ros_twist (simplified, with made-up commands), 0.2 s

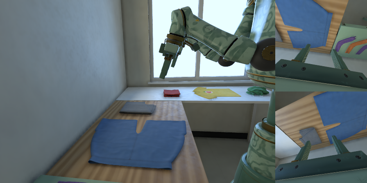R 439 -344 1196, 30 -5 -95, 13 99 -1, 66. L 503 64 1200, 31 -5 -95, 12 99 -2, 66. Base. Camera 507 699 1298, 16 -95 -26, -99 -16 -5

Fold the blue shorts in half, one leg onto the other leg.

right_twist: {linear: {x: 0.147, y: -0.024, z: 0.105}, angular: {x: -0.03, y: -0.27, z: -0.11}}
right_gripper: {position: 0.060}
left_twist: {linear: {x: 0.089, y: 0.002, z: 0.110}, angular: {x: -0.01, y: -0.28, z: -0.07}}
left_gripper: {position: 0.061}
cmd_vel: {linear: {x: 0.000, y: 0.000}, angular: {z: 0.00}}
